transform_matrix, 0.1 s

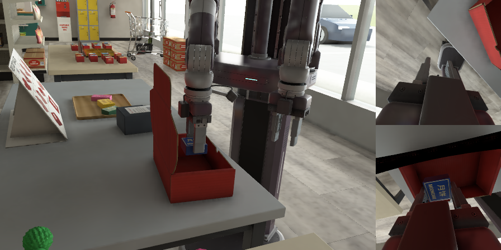R 495 82 121, -2 -2 -100, -64 -77 2, 57. L 351 272 141, 0 0 -100, 1 -100 0, 40. Base. Camera 1186 529 472, -78 -53 -34, -58 82 4
right matrix: 0.772 -0.635 -0.017 0.495 -0.636 -0.772 -0.017 0.082 -0.002 0.024 -1.000 0.121; gripper: 0.057
left matrix: 1.000 0.005 -0.001 0.351 0.005 -1.000 0.004 0.272 -0.001 -0.004 -1.000 0.141; gripper: 0.040
base: 0.000 0.000 0.000

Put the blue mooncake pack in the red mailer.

right matrix: 0.769 -0.639 0.001 0.510 -0.639 -0.769 -0.003 0.095 0.003 0.002 -1.000 0.121; gripper: 0.055
left matrix: 1.000 0.006 0.000 0.350 0.006 -1.000 0.004 0.271 0.000 -0.004 -1.000 0.141
